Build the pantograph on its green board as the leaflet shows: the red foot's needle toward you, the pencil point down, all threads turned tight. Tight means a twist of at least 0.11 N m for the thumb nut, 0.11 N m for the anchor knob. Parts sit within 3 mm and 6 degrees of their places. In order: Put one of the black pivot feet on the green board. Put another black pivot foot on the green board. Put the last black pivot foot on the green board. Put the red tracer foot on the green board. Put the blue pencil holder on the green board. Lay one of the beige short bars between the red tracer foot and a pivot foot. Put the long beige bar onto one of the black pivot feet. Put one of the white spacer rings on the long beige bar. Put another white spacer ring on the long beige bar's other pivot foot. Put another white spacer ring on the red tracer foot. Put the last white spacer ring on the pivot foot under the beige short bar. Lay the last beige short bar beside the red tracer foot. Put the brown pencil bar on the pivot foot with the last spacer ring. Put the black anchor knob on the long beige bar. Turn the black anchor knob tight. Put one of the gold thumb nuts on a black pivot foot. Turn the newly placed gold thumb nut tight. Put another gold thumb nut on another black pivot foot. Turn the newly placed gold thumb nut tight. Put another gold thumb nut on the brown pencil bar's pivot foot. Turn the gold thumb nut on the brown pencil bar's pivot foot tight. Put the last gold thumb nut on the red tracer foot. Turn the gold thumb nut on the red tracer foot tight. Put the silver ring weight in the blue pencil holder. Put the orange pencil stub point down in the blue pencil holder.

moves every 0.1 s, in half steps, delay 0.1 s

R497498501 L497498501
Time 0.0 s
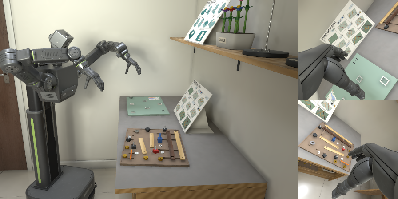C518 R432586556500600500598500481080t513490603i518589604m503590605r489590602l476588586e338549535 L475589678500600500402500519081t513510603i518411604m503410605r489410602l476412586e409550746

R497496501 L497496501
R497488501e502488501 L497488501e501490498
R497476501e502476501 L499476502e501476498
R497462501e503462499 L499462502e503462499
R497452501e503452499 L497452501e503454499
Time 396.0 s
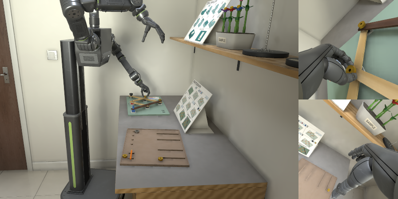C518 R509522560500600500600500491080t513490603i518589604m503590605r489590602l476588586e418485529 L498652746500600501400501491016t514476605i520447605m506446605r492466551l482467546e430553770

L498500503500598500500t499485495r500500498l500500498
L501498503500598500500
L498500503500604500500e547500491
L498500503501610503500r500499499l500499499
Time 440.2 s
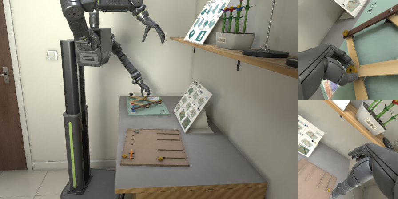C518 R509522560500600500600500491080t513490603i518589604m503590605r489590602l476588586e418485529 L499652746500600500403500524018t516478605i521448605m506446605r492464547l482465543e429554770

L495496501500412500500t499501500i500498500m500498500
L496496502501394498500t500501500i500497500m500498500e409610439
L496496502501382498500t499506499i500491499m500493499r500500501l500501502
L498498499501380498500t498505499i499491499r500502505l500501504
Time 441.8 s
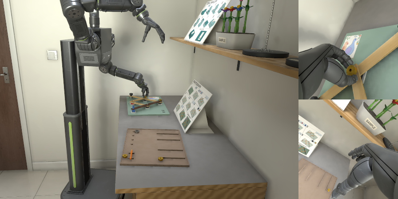C518 R509522559500600500600500491080t513490603i518589604m503590605r489590602l476588586e418485529 L498652747500600500446500416022t513479604i520444605m505444605r492466556l482467550e414589744

Lt500497500i500505500m500505500
Lt500502500m500501500
Lt501491498i499504499m500504498r500500499l500500499
Lt502480494i498508497m500508496r500500497l500500498
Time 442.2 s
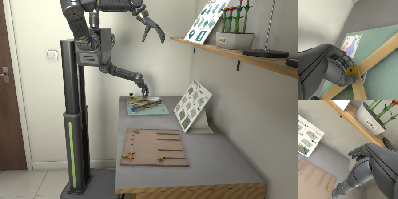C518 R509522560500600500600500491080t513490603i518589604m503590605r489590602l476588586e418485529 L498652747500600500446500416020t513480604i520447606m505446606r492466555l482467550e414589744

Lt503472490i498511496m499512495
L498500499500502500500t503475490i498512495l501500498
L497500501500512500500t503475490i498514495m499513494r500500498l501499498
L497500501500524500500r500500498
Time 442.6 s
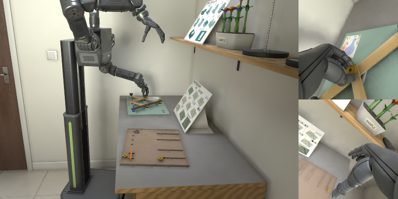C518 R509522559500600500600500491080t513490603i518589604m503590605r489590602l476588586e418485529 L498652746500600500444500417016t513476604i520446605m504447605r492466552l483467547e413588744

L499500502500532500500i498515495r500500498l500500498
L497500501500534500500
L499500502501534498500t501479493i498513496m500510496r500500498l500500498
L497500501500532500500t499483495i498510497m501508497r500500498
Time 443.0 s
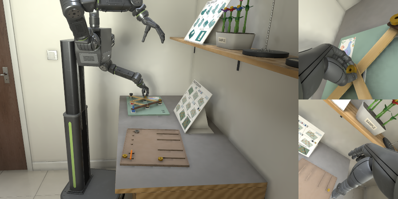C518 R509522559500600500600500491080t513490603i518589604m503590605r489590602l476588586e418485529 L498652747500600500431500428015t514475604i521447605m504448605r492467551l482467546e412585748

L498500499500532500500r500500498l500499498
L498500499500534500500t499480493i498512496m501509496r500499498
L500500500500534500500t499477491i498513495m500510495e506464534
L500500500500532500500t498475490i497514495m500511495l500499499
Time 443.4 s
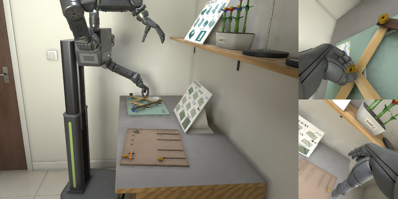C518 R509522560500600500600500491080t513490603i518589604m503590605r489590602l476588586e418485529 L498652747500600501416500446015t516476604i521447605m505448605r492466548l482466543e412578754

L498500499500522500500t497475490r499499499
L498500499500496500500t496475490m500510496
Lr499499500
hold
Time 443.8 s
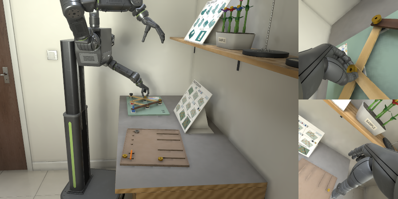C518 R509522560500600500600500491080t513490603i518589604m503590605r489590602l476588586e418485529 L498652747500600501413500450015t517476604i519447606m505449605r491465547l482465543e413576756

L500500500t495476490r500499500
hold
hold
hold
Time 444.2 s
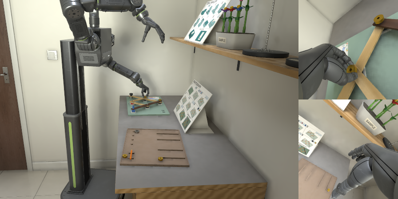C518 R509522560500600500600500491080t513490603i518589604m503590605r489590602l476588586e418485529 L498652747500600501415500448015t516476604i519447606m504448605r491464547l482465543e412577755

L500500500500502500500t494476490
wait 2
L497500501500508500500
L497500501500514500500
L498500499500514500500
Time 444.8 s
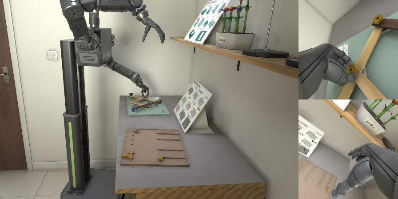C518 R509522559500600500600500491080t513490603i518589604m503590605r489590602l476588586e418485529 L498652747500600501412500452015t515476604i519447606m504448605r491464547l482465543e413576756

L498500499500512500500t493476490
hold
L498500499500508500500
L498500499500508500500
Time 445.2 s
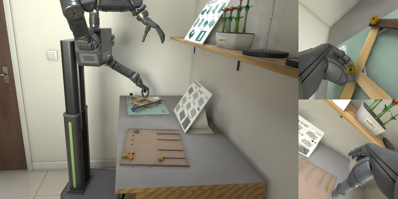C518 R509522560500600500600500491080t513490603i518589604m503590605r489590602l476588586e418485529 L498652747500600501410500456016t513476604i519446606m504448605r491464547l482465543e413575757

L498500499500508500500
L498500499500500500500
hold
hold
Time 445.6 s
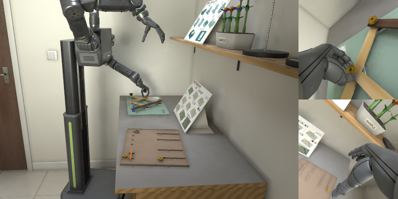C518 R509522560500600500600500491080t513490603i518589604m503590605r489590602l476588586e418485529 L498652747500600501409500458016t513476604i519446606m504448605r491464547l482465543e413574758

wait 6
L497498501500504500500
L497498501500508500500
L498500499500514500500t494476490i499515494
L498500499500518500500
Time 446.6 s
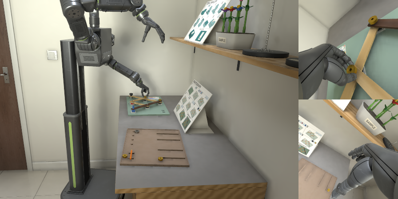C518 R509522560500600500600500491080t513490603i518589604m503590605r489590602l476588586e418485529 L498652747500600501409500459016t513475604i519446606m504448605r491464547l482465543e413574758

L498498499500522500500
L498498499500522500500i497513495
L500498500500520500500
L500498500500516500500
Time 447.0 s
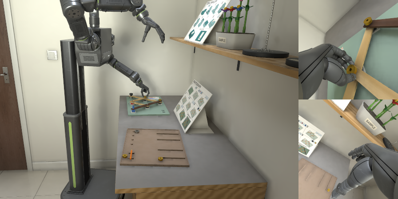C518 R509522560500600500600500491080t513490603i518589604m503590605r489590602l476588586e418485529 L498652747499600501404500471015t511475604i521447605m504448605r491464547l482465543e415570761

L498498499500496500500
hold
hold
hold
